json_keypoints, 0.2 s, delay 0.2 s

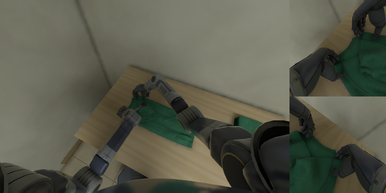R 578 -23 820, -9 5 -99, 50 87 0, 43, tips 15 18 124, 21 76 125, 4 76 125, -13 77 122, -28 78 109. L 444 66 822, 6 -8 -100, -81 -59 0, 44, tips 15 -18 125, 21 -76 125, 4 -76 125, -13 -76 122, -28 -79 109. Base. Camera 104 -8 1547, 55 -6 -83, -11 -99 0
{"right": {"points": [589.3, -29.0, 939.5, 562.9, -50.0, 820.1, 594.1, 4.8, 820.1], "thumb": [14.9, 17.8, 124.4], "index": [21.2, 75.6, 125.3], "middle": [3.7, 76.0, 125.2], "ring": [-12.8, 76.7, 121.9], "little": [-27.7, 78.5, 109.0]}, "left": {"points": [436.5, 75.7, 941.0, 418.0, 47.2, 821.6, 469.3, 84.9, 821.6], "thumb": [15.3, -17.5, 124.6], "index": [20.8, -76.3, 125.3], "middle": [3.6, -76.1, 125.2], "ring": [-12.8, -76.3, 121.7], "little": [-27.6, -78.6, 109.0]}, "base": [0.0, 0.0, 0.000]}

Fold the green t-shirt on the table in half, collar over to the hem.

{"right": {"points": [589.0, -29.2, 931.6, 562.5, -50.4, 812.2, 593.9, 4.6, 812.2], "thumb": [15.2, 17.9, 124.4], "middle": [3.6, 75.4, 125.2], "ring": [-12.7, 76.2, 121.9], "little": [-27.6, 78.7, 108.9]}, "left": {"points": [436.1, 75.7, 933.4, 417.6, 47.1, 814.1, 468.9, 84.9, 814.0], "thumb": [15.3, -17.2, 124.6], "index": [20.7, -76.5, 125.3], "middle": [3.4, -75.6, 124.6], "ring": [-12.8, -76.4, 121.7], "little": [-27.5, -78.7, 109.0]}, "base": [0.0, 0.1, 0.000]}
